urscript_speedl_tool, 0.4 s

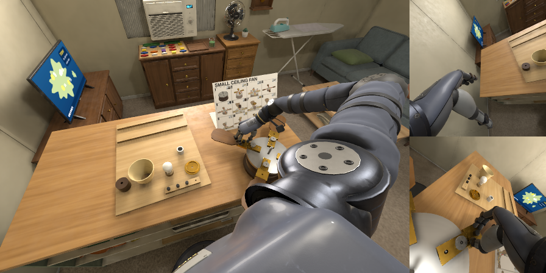R 198 624 485, 0 100 0, -99 0 -16, 24, tips 15 27 125, 24 65 125, 6 67 126, -10 42 59, -22 40 54. L -465 277 -37, 0 100 0, 64 0 -77, 96, tips 15 12 123, 21 -106 124, 4 -106 125, -13 -107 122, -28 -104 102. Base. Head -40 50. Camera 761, 0 77 64, 100 0 0

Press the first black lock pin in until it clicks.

speedl(in_tool([0.000, 0.003, -0.021, 0.00, 0.00, 0.00]), a=5) # right
rq_move(190) # right
set_thumb([0.000, 0.010, 0.000]) # right
set_index([0.000, 0.000, 0.000]) # right
set_middle([0.000, -0.004, -0.001]) # right
set_ring([0.000, -0.004, 0.010]) # right
set_little([0.000, -0.002, 0.010]) # right
speedl(in_tool([0.000, 0.000, 0.000, 0.00, 0.00, 0.00]), a=5) # left
rq_move(0) # left
set_thumb([0.000, 0.000, 0.000]) # left
set_index([0.000, 0.000, 0.000]) # left
set_middle([0.000, 0.000, 0.000]) # left
set_ring([0.000, 0.000, 0.000]) # left
set_little([0.000, 0.000, 0.000]) # left
set_base([0.000, 0.000, 0.000])
set_head([0.00, 0.00])
